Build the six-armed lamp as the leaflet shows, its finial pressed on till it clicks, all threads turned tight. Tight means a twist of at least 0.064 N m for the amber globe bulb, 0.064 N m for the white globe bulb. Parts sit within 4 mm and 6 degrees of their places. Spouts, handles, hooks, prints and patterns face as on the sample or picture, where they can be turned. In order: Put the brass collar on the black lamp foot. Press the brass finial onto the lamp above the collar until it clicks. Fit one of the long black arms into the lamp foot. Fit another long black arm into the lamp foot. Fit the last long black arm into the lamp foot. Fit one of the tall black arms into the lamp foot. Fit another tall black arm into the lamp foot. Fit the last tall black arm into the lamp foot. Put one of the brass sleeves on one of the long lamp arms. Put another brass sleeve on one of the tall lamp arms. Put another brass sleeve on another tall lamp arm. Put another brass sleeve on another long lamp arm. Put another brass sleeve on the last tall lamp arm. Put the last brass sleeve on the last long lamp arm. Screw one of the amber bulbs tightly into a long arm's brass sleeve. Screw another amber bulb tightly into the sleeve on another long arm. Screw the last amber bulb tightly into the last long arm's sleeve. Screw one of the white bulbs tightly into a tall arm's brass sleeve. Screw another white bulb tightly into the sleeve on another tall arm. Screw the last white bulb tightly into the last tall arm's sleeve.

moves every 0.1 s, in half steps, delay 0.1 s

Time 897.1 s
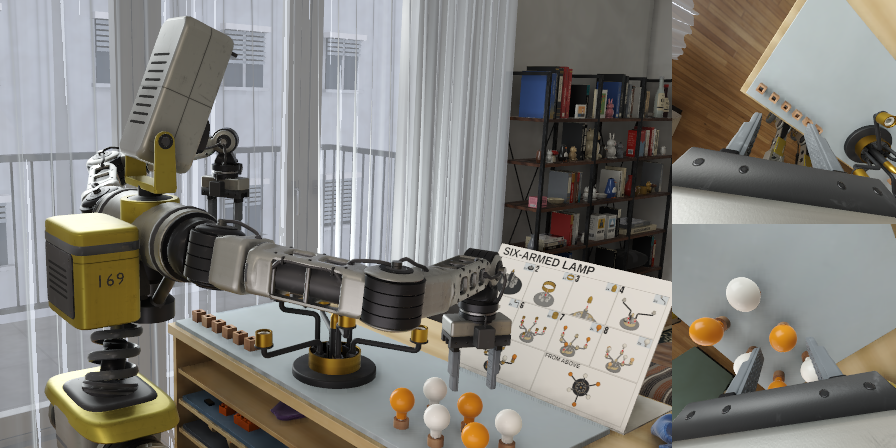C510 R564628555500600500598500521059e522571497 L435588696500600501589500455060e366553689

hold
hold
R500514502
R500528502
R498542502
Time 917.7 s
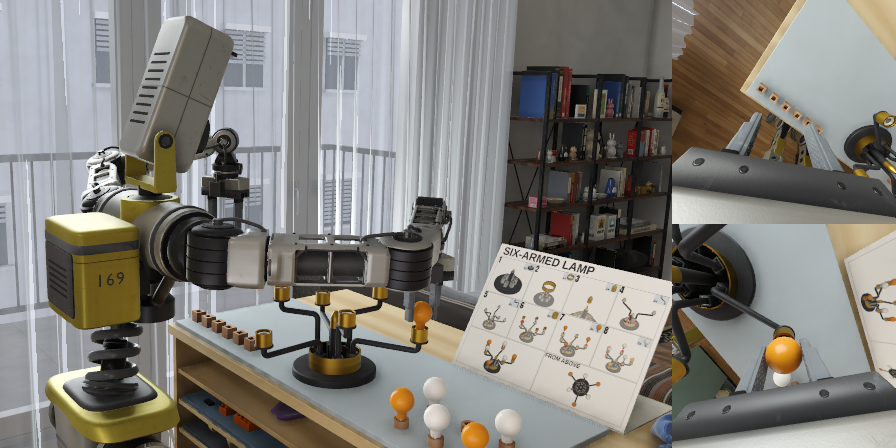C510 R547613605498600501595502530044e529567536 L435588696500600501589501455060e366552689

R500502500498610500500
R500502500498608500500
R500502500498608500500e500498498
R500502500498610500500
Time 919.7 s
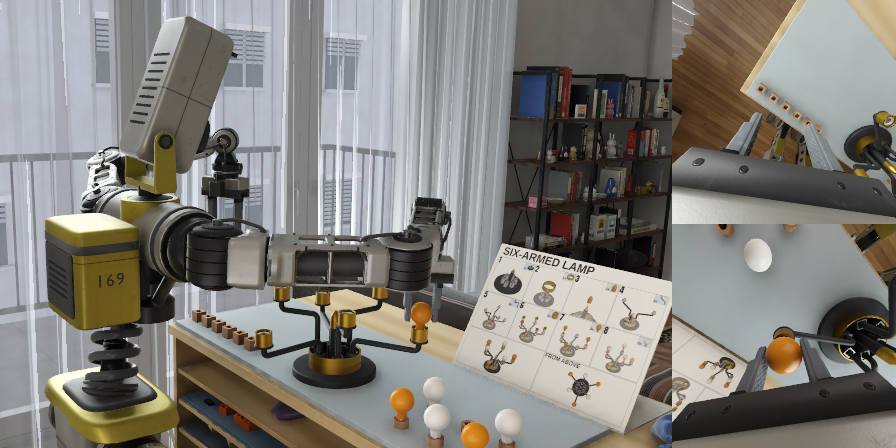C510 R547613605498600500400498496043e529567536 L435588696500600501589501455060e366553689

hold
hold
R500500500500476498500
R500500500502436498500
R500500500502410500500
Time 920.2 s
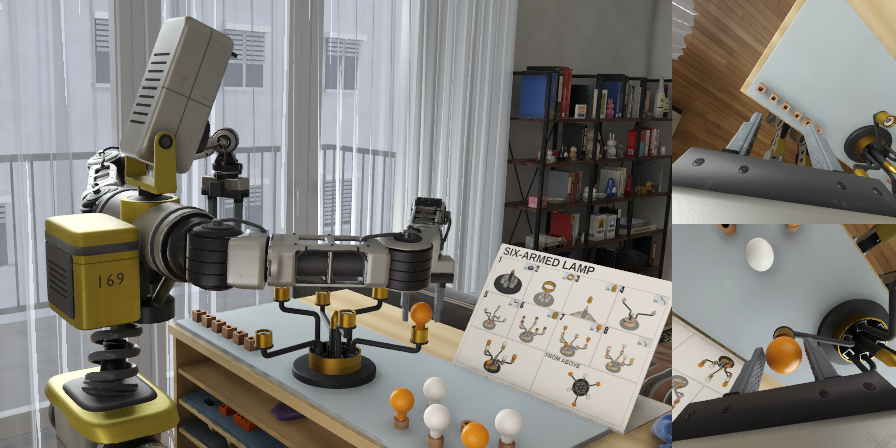C510 R547613605498600500401498489053e529567536 L435588696500600501589501455060e366553689

R502500500502400500500
R502500500502398500500e500492498
R500500500502400498500
R500500500502400498500
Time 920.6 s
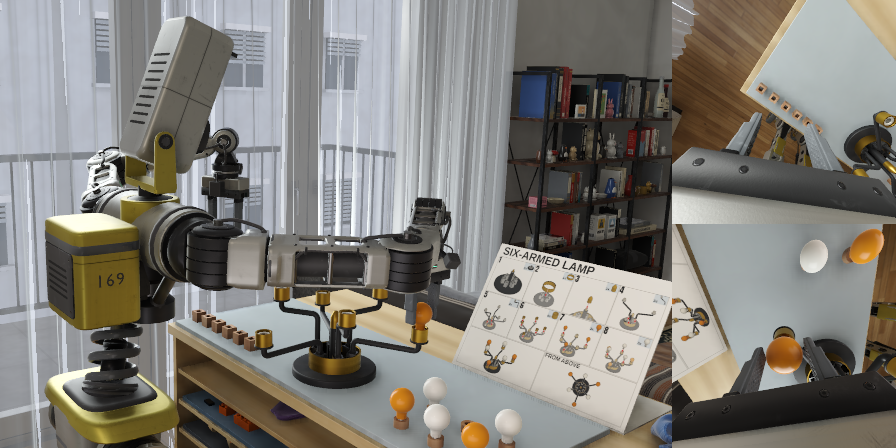C510 R547613605499600500440500420053e529566535 L435588696500600501589500455060e366552689

R500502500502400500500
R500500500502400500500
R500500502502400500500
R500500500500400498500e500496500
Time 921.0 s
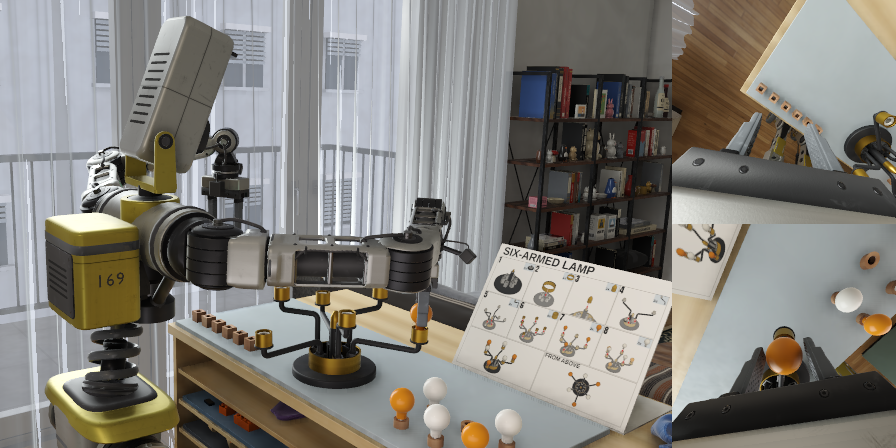C510 R547613605498600501512502401053e529567535 L435588696500600501589501455060e366552689

R500500500500398498500
R500498500502398500500
R500500500502400500500
R498500500502400500500e500494498
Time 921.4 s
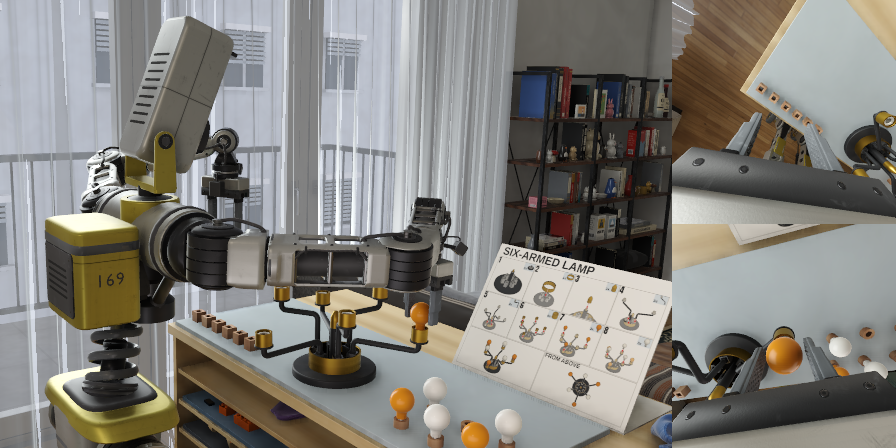C510 R547613605498600501572502430053e529567535 L435588696500600501589501455060e366552689

R498500500502400500500
R500500500502400498500
R500502500502400498500
R500500500502422500500
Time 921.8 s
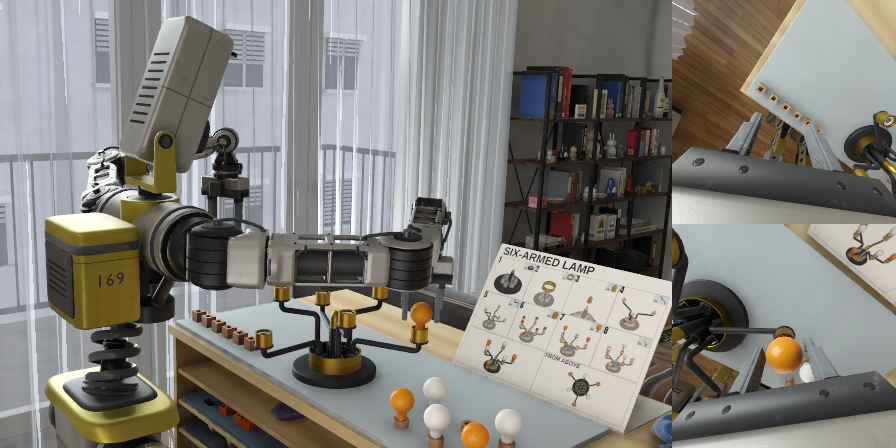C510 R547613605498600501600502508053e529567535 L435588696500600501589500455060e366552689

R500500500500462500500
hold
hold
R500500500500500500489
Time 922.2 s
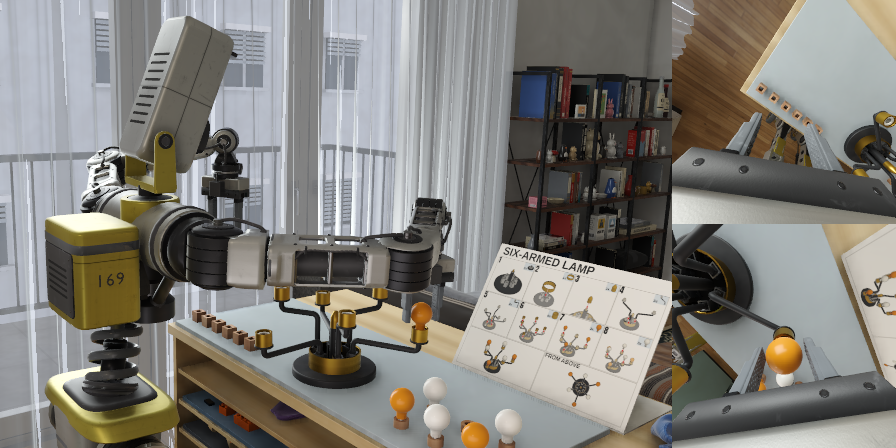C510 R547614605498600501594502534053e529567535 L435588696500600501589501455060e366552689

hold
hold
R500500500500502500497
hold
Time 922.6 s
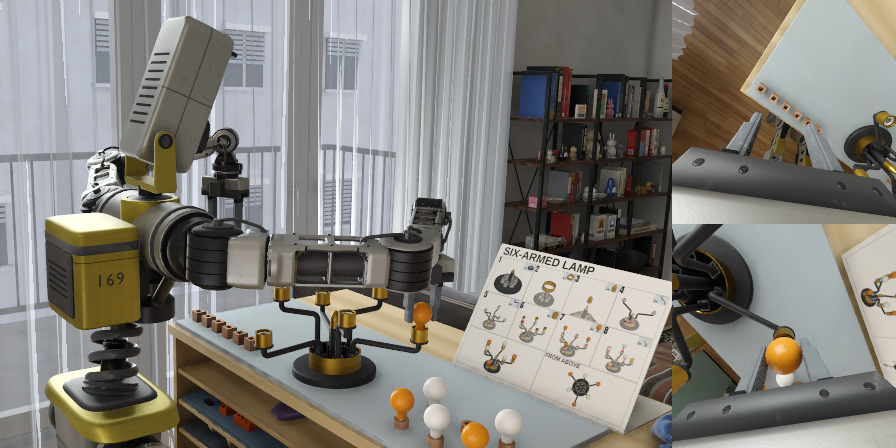C510 R547614605498600501594502534043e529567535 L435588696500600501589501455060e366552689

hold
R500500500500508500500
R500500500500544500496e502494502
R500500500498586500508
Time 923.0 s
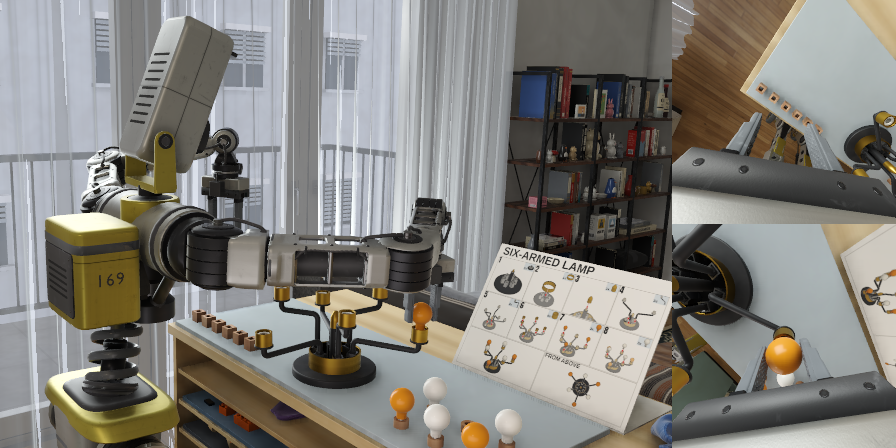C510 R547614605498600501596502527043e529567535 L435588696500600501589501455060e366553689

R500500502498604500500
R500500502498606500500
R500500500498606500500e500496498
R500500500498608500500
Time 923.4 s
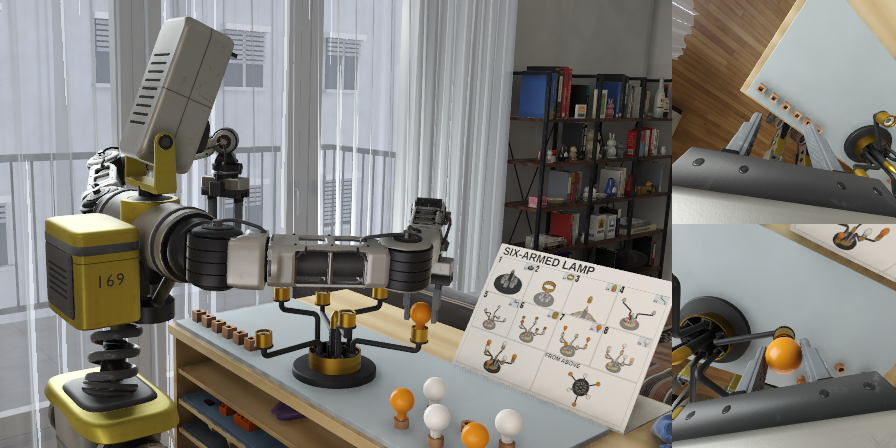C510 R547613605498600501588502452043e529567535 L435588696500600501589501455060e366553689

R502500500498608500500
R502502500498606500500
R500502498498606500500e500500498
R500500498498608500500
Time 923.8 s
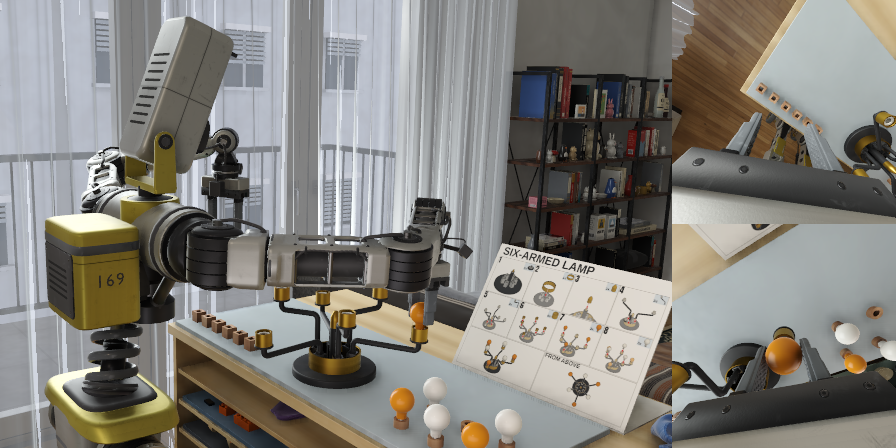C510 R547614606498600501535502406043e529567536 L435588696500600501589501455060e366553689

R500500500498608502500
R500500502498600502500e500498502
R500500502500564500500
hold
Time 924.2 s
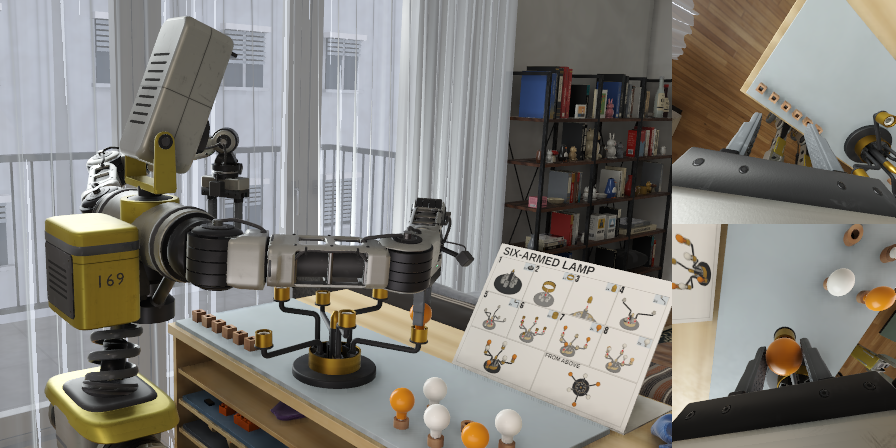C510 R547614605498600500459500409045e529567536 L435588696500600501589501455060e366553689

R500500500500506500500
hold
hold
R500500500500502500510
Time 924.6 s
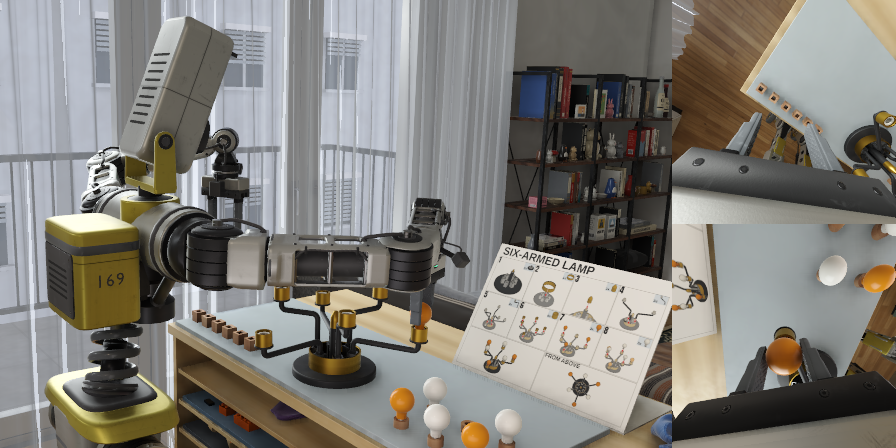C510 R547614605499600501449500414043e529567535 L435588696500600501589501455060e366553689

hold
hold
hold
hold
hold
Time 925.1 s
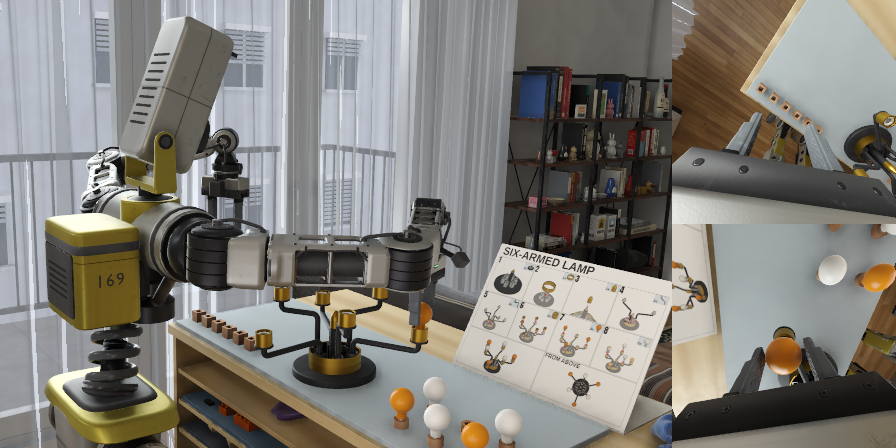C510 R547614605499600501449500414053e529567535 L435588696500600501589501455060e366553689

R500484500
R500464500
R500438500500498500500
R501422494500494500500
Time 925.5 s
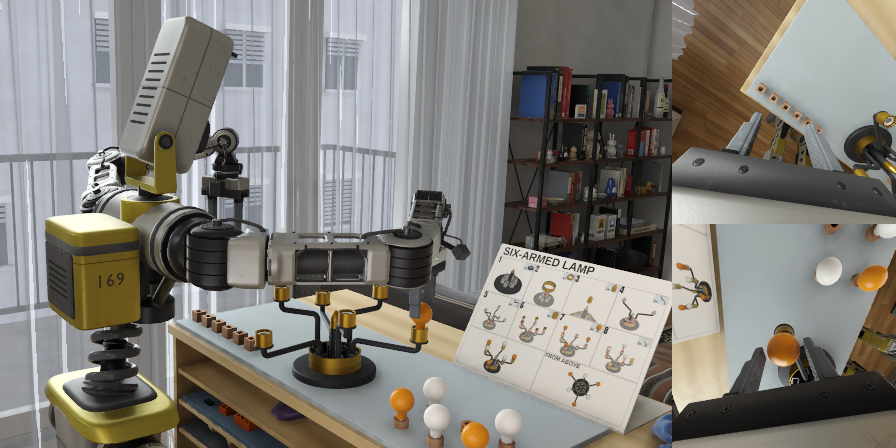C510 R547608605499600501449500414053e529565536 L435588696500600501589501455060e366553689

R503436478500482500500
R509466457500470500500
R512500433500454500500
R515526417500440500506e498508423
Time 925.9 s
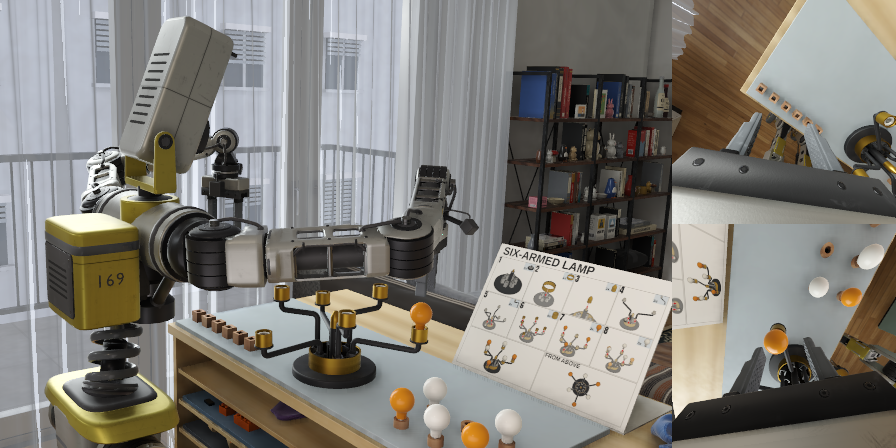C510 R548597598499600501465500406053e529560533 L435588696500600500589500455060e366553689

R516538409500432500500
R516538407500430500500
R516540407500430500500
R516542407498430500500
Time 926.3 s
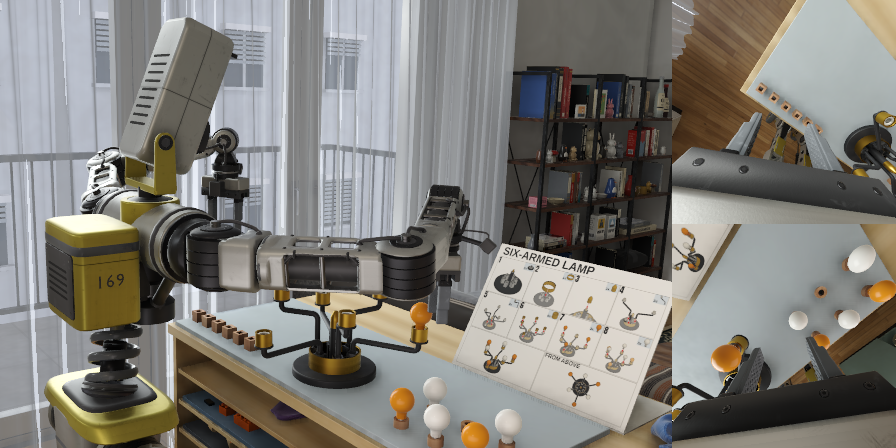C510 R551605578499600500515500401059e528564514 L435588696500600500589500455060e366553689

R517540405500430498500
R517540405500430500500
R516540407500430500500
R516540407500430500500
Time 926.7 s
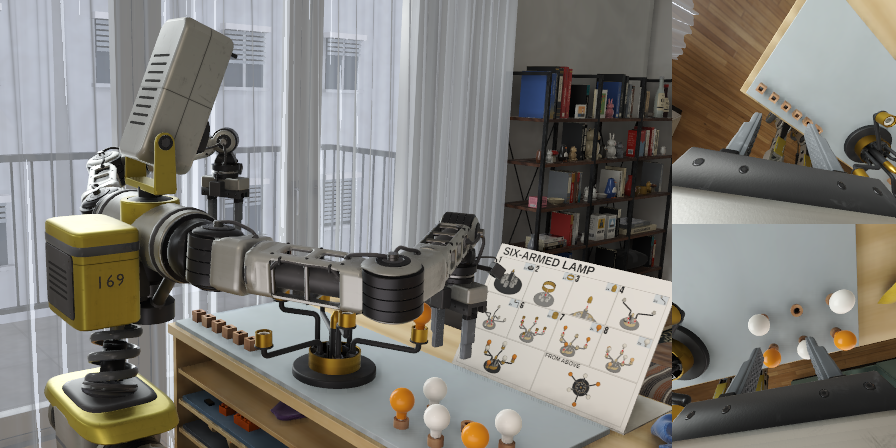C510 R555614557500600500563500423059e521567497 L435588696500600500589500455060e366553689

R516540407500430500500
R516538407500430500500
R516536411500434500500
R512534421500440500500
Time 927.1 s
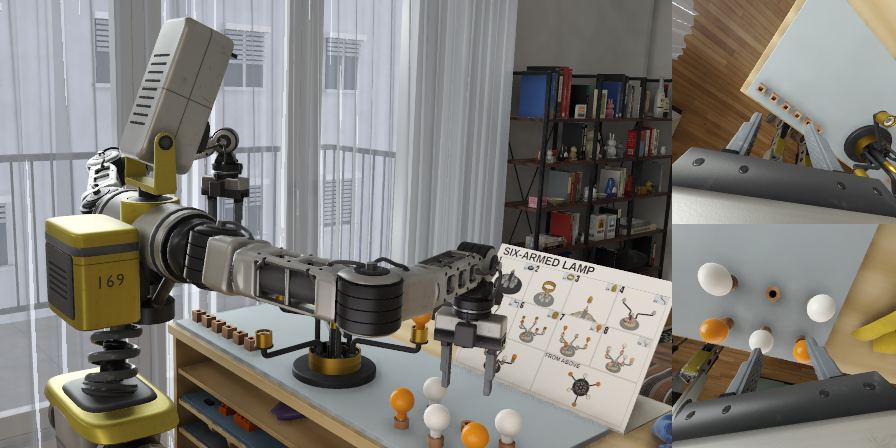C510 R559623537500600500594501465059e513568483 L435588696500600500589500455060e366553689

R509526443500456498500
R507514465500472498500
R505506483500486500500
hold
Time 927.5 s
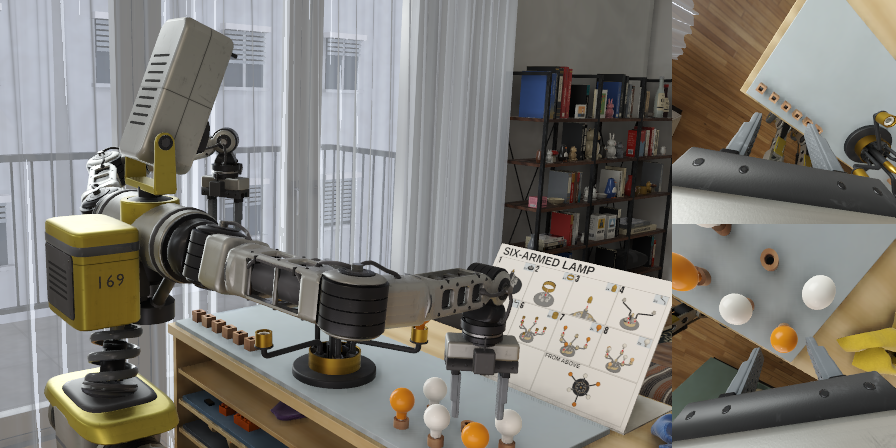C510 R561628526500600501600500494059e507567477 L435588696500600501589500455060e366553689

hold
hold
R499514504
R497528504498500500500
R498542502
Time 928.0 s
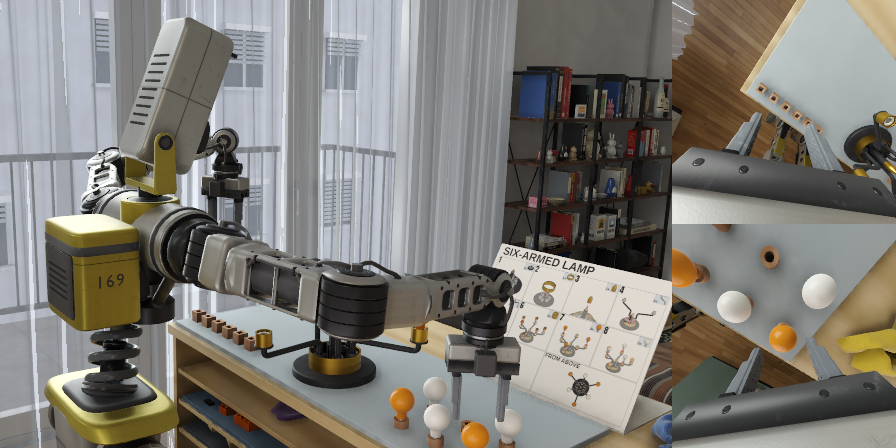C510 R560630526500600501600500494059e507567478 L435588696500600501589500455060e366553689

R500550502
R500542502
R500526500
R500512500
